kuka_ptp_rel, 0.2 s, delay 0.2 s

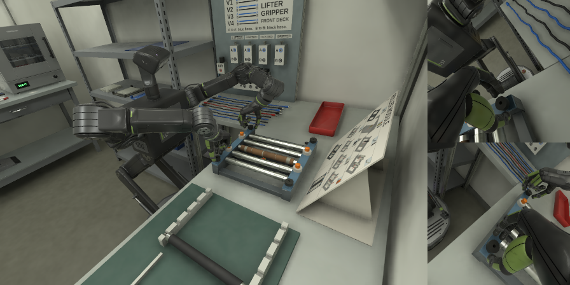R joints 133 33 -127 97 -22 60 112, 414 -82 82, -1 -1 -100, -23 97 -1, 34, tips 15 22 124, 24 71 125, 7 72 125, -10 40 66, -21 39 60. L joints 113 33 -106 80 139 -115 -126, 416 195 72, -1 0 -100, 100 6 -1, 34, tips 15 -22 124, 24 -71 125, 6 -72 125, -10 -40 66, -22 -39 60. Torso joints 255. Base. Camera 835 -605 552, -54 66 -52, 81 57 -11

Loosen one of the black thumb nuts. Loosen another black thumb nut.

R: PTP_REL {A1 0.34, A2 0.14, A3 -0.34, A4 0.57, A5 -0.16, A6 -0.98, A7 1.59}
R: GRIP(34.5)
L: GRIP(34.5)
